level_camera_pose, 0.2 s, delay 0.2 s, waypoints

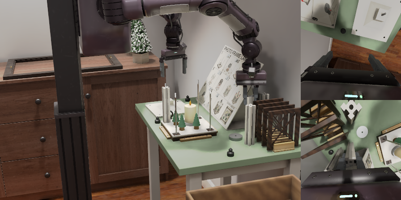R 366 550 1617, 0 100 0, -99 0 10, 25. L 93 546 2089, 0 100 0, -90 0 -43, 110. Base. Camera 682, -1 31 95, 100 4 0
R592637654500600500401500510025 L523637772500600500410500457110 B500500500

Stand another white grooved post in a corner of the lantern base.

R592636654501600499401501511000
